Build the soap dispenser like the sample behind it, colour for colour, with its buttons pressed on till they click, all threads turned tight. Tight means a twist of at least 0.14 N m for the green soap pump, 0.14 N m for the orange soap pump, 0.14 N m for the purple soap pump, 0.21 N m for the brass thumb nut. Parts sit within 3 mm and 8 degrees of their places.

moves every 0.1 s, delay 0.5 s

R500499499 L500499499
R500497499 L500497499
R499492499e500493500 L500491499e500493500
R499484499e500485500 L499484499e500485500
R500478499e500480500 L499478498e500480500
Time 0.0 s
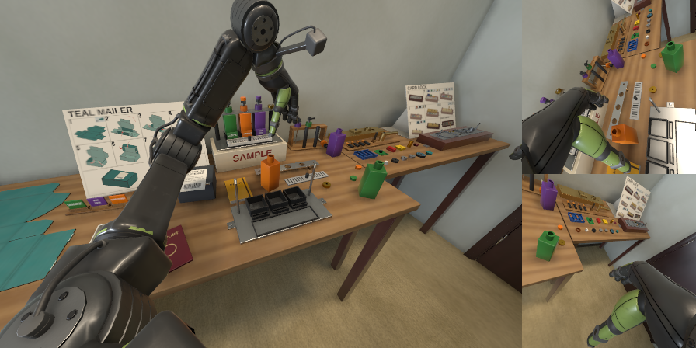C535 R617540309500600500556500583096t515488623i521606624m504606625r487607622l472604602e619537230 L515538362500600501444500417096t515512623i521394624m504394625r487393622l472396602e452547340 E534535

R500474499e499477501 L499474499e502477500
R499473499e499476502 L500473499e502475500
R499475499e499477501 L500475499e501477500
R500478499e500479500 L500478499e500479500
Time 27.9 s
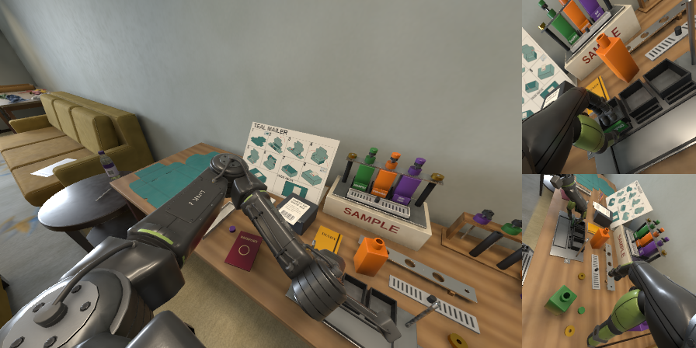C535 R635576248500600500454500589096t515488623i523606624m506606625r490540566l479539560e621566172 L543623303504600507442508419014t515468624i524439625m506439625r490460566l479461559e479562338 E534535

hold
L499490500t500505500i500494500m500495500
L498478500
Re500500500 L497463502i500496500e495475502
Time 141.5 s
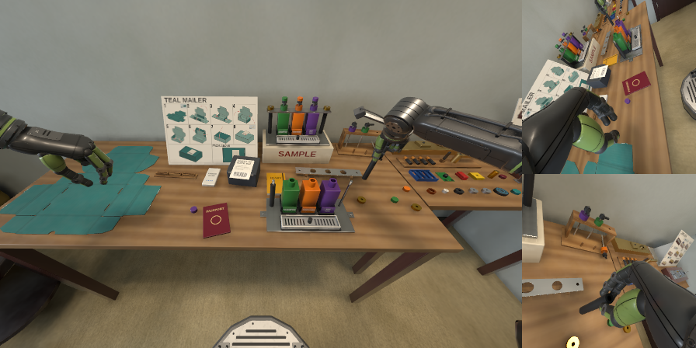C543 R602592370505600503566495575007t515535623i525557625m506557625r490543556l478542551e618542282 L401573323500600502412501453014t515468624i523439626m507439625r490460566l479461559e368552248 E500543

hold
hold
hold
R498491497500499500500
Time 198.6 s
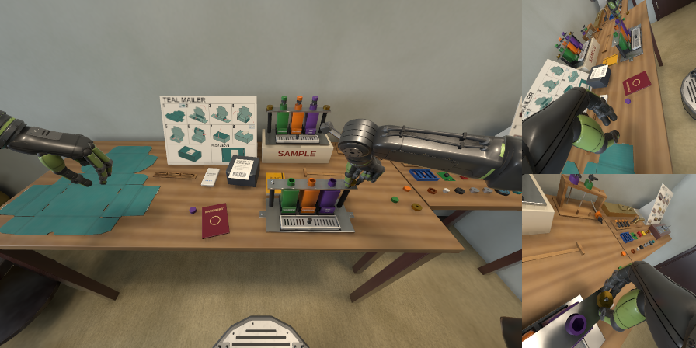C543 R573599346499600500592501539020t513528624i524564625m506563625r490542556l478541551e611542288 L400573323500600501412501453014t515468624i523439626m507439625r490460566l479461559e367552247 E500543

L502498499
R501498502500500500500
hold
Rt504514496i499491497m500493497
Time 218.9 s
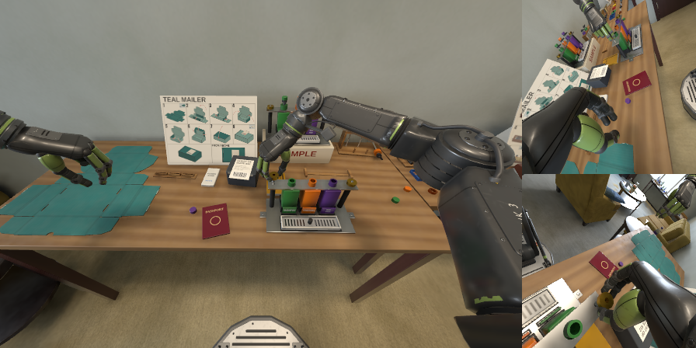C544 R511593347500600500407500463020t515527624i524563626m506562625r490543556l478541551e584547306 L401573323500600501412501453014t515468624i523439626m507439625r490460566l479461559e367552246 E500543

hold
R502498498
hold
R501499499i498487495
hold
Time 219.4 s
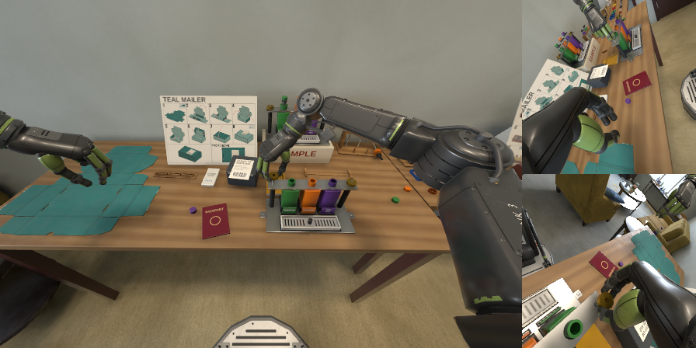C544 R511593347500600501407500463020t515527624i524563626m506562625r490543556l478541551e584547306 L401573323500600501412501453014t515468624i523439626m507439625r490460566l479461559e367552246 E500543

hold
R500501499
R500503499499500500500
R500504499
R500504499
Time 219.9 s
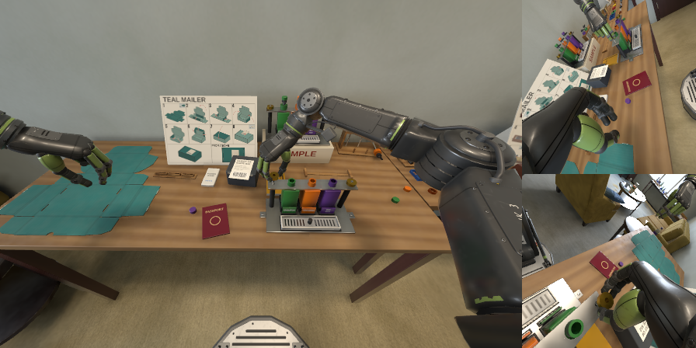C544 R511593347500600501407500463020t515527624i524563625m506562625r490543556l478541551e584547306 L401573323500600501412501453014t515468624i523439626m507439625r490460566l479461559e367552246 E500543

R501504499
R501504499
R501506499500501500500
R501507499
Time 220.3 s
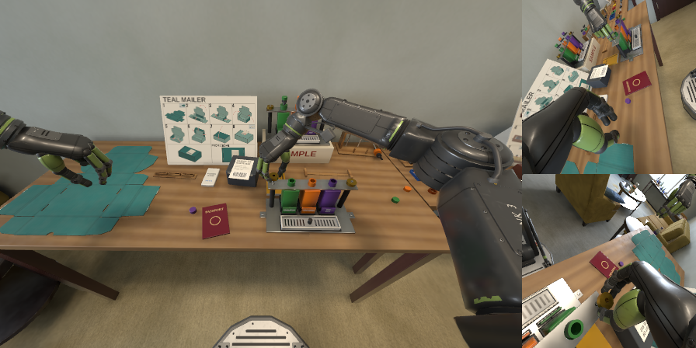C544 R511593347500600500407500463020t515527624i524563625m506562625r490543556l478541551e584547306 L401573323500600501412501453014t515468624i523439626m507439625r490460566l479461559e367552246 E500543

R501504499500500500500
R501501499
hold
hold
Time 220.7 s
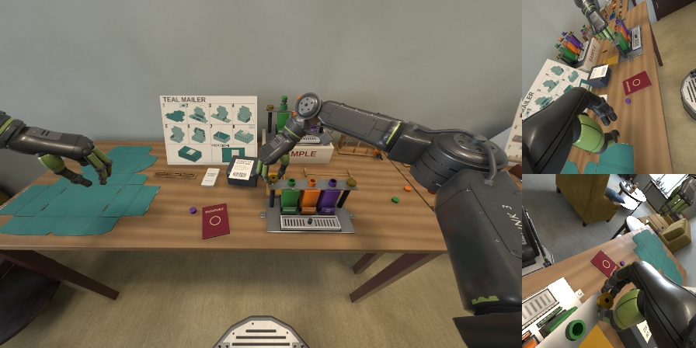C544 R510596347500600499407500463020t515527624i524563625m506562625r490543556l478541551e584549306 L401573323500600501412501453014t515468624i523439626m507439625r490460566l479461559e367552246 E500543

R502500500501521500500t503525492i497485495m500490496e519491491
R503499500501542500500t503528490i497484494m500488495
R503499499501546500500
R503499499501543500500i497483494e518467484
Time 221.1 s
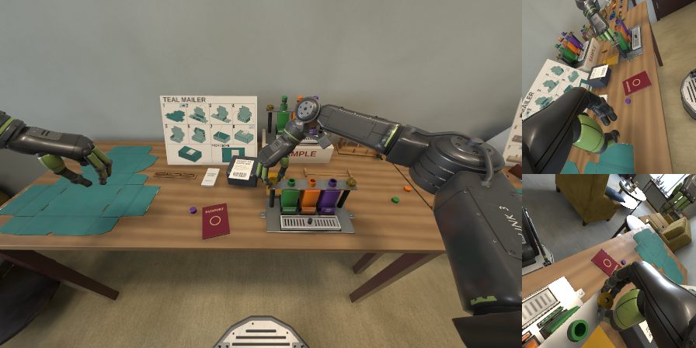C544 R510598347500600499407500464020t515527624i524563625m506561625r490543556l478541551e584550307 L401573323500600501412501453014t515468624i523439626m507439625r490460566l479461559e367552246 E500543

R502499499500540501500
R502499498500536501500
R502499498500533500500
R502500498500532500500
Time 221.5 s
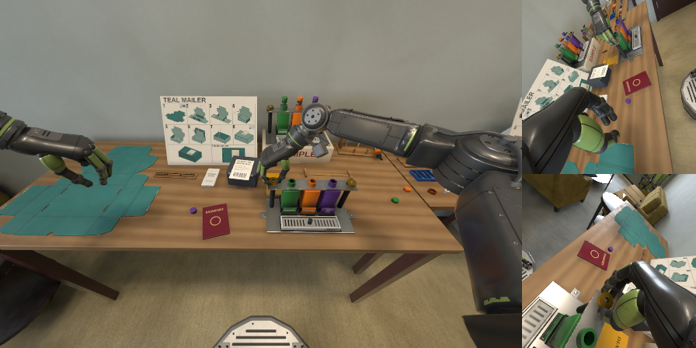C544 R511598347501600500400501502020t515528624i524563625m506562625r490543556l478541551e591547303 L401574323500600501412501453014t515468624i523439626m507439625r490460566l479461559e367552246 E500543

R502500498500532500500e489486500
R502500498500533500500e493505506
R501500498500536499500e488507510
R501500498500542499500
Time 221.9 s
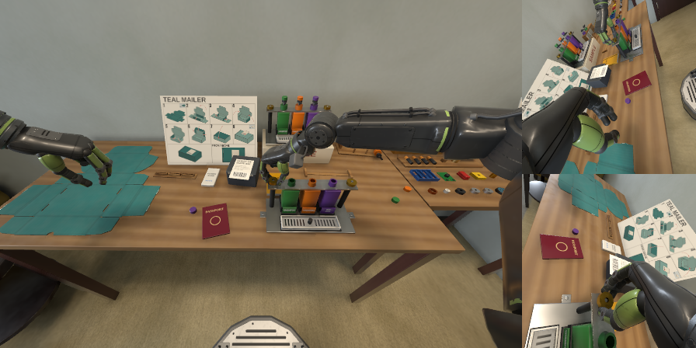C544 R511598347500600500417500555020t514528624i524563625m506562625r490543556l478541551e595533298 L401573323500600501412501453014t515468624i523439626m507439625r490460566l479461559e367552246 E500543

R501500498500548500500e462492513
R500499498500551500500
R500499498500551499500e452494512
R500499498500551499500
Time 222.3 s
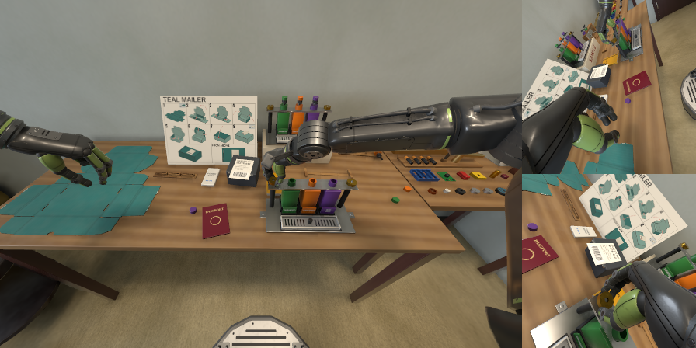C544 R511598347500600500453500588020t514528624i524563625m506562625r490543556l478541551e592527297 L401573323500600501412501453014t515468624i523439626m507439625r490460566l479461559e367552246 E500543

R500499499500551500500t505527490e453503509
R500499499500551500500
R500499499500551500500e458508505
R500499499500551500500
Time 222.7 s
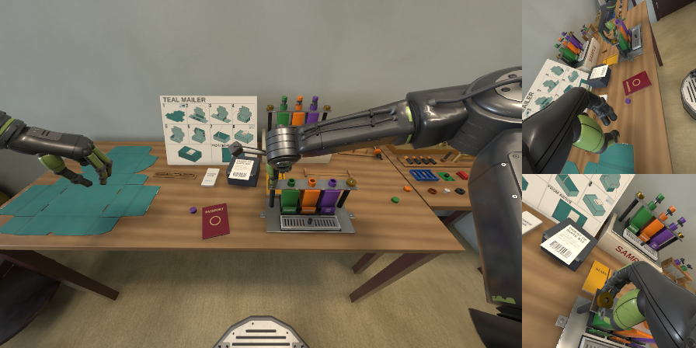C544 R511598347499600500513500599020t514528624i524563625m506562625r490543556l478541551e579525303 L401573323500600501412501453014t515468624i523439626m507439625r490460566l479461559e367552246 E500543

R499498500500551501500e472528508
R499498500500551501500t507528490e478536509
R500499500500544501500e479522504
R500498500500525500500
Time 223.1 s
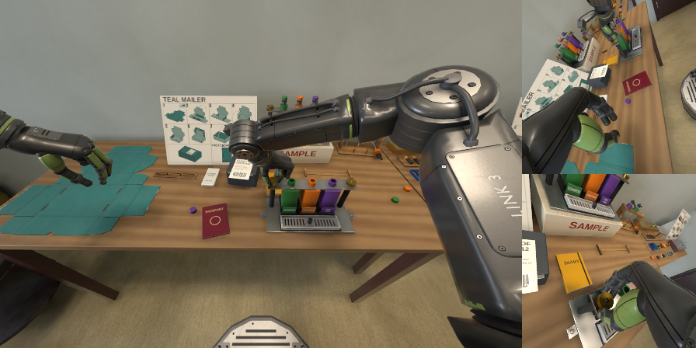C544 R511598347500600501584500555020t514527624i524562625m506562625r490543556l478541551e560526307 L401573323500600501412501453014t515468624i523439626m507439625r490460566l479461559e367552246 E500543

R500498500500509500500
hold
hold
R500497501t504518495i498488496m500491496
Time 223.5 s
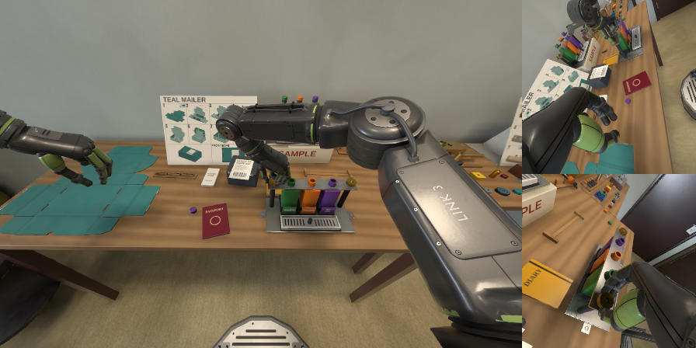C544 R511598347500600501598500482020t513527624i524563625m506562625r490543556l478541551e548536310 L401573323500600501412501453014t515468624i523439626m507439625r490460566l479461559e367552246 E500543

R500496500500496501500t501504499i500497499m500498499
R500494500500479501500t500498500i500501500m500501500e509494500
R500491500500460501500t500497500i500503500m500503500e518481497
R500491500500451501500t500494500i499506500m500508500r500499501l500500501e521474495
R501495499500449500500t500494500i499507499m500508499r500498504l500500503e526477494
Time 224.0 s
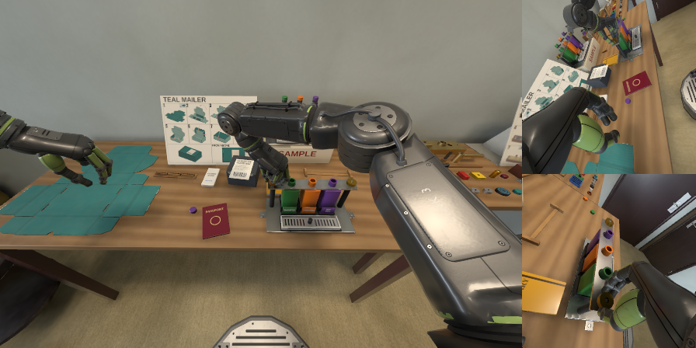C544 R511598347501600500595499468020t514527624i524563625m506562625r490543556l478541551e544538310 L401573323500600501412501453014t515468624i523439626m507439625r490460566l479461559e368552246 E500543

R501499498500449500500t500497500i500505500l500499503e531484495
R501499498500449500500t501500500m500502500r500499506l501498505
R501498499500450500500m500499500r500499505l501499503
R501499499500450500500r500499504l500500503
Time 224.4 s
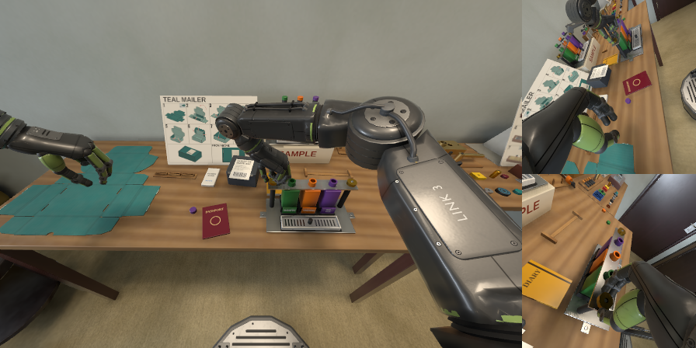C544 R511596347500600500600500498025t514525624i524566626m506566626r490543556l478541551e549534309 L401573323500600501412501453014t515468624i523439626m507439625r490460566l479461559e368552246 E500543

R501499499500450501500r500500502l500500502
R501499498500450501500r500500502
R502499499500450500500l501500501e542509487
R502499499500451500500l501500501
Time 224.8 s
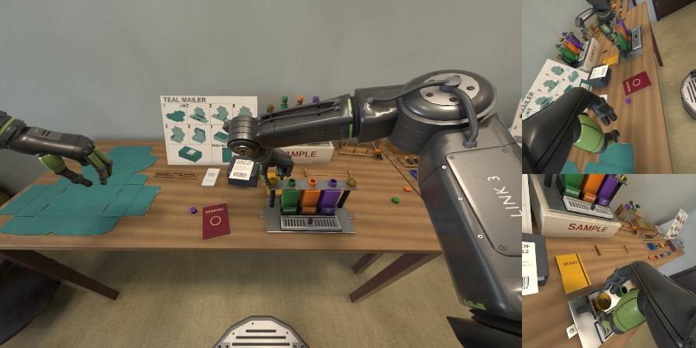C544 R511596347500600500573500569037t514521624i524572626m506573625r490541560l478540555e563526307 L401573323500600501412501453014t515468624i523439626m507439625r490460566l479461559e368552246 E500543

R501499499500455500500
R501499500500460501500
R501499501500462501500
R502500500500463500500
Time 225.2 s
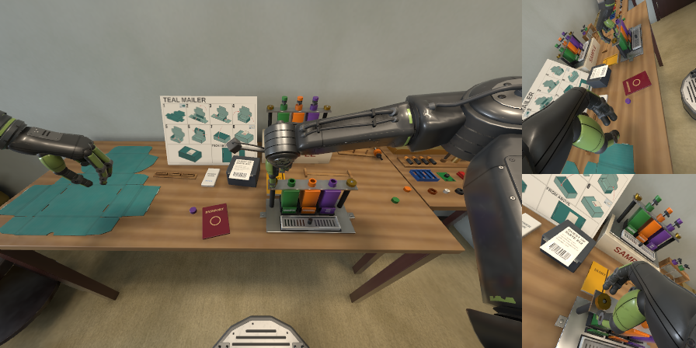C544 R510596347500600500505500600036t515521624i524572626m506572625r490540565l478540558e582528303 L401574323500600501412501453014t515468624i523439626m507439625r490460566l479461559e367552246 E500543

R501499500500464500500
R501499500500462500500e499539508
R501499499500458500500e491550512
R502500499500455500500
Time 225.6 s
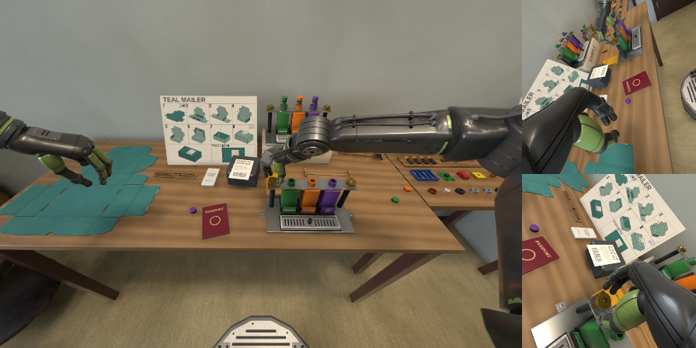C544 R510595347500600501440500580036t515521624i524572626m506572625r490540566l479540559e595533298 L401573323500600501412501453014t515468624i523439626m507439625r490460566l479461559e367552246 E500543

R501500500501452500500
R500500500501450500500
R500501499500450500500
R501501498500457500500e458495514
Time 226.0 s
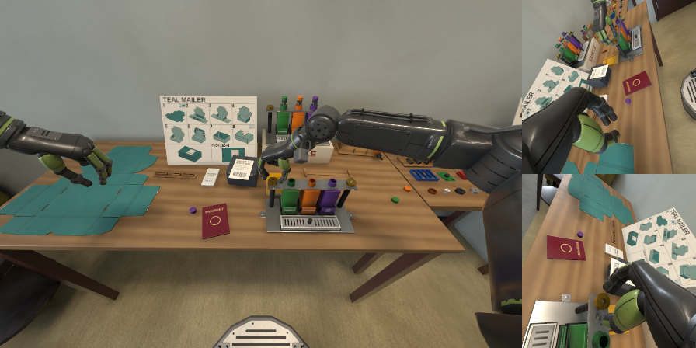C544 R511595347500600501407500536036t515521624i524572626m506572625r490540566l479540559e597545300 L401573323500600501412501453014t515468624i523439626m507439625r490460566l479461559e367552246 E500543

R502500499501476500500
R502499499
R502499499
hold
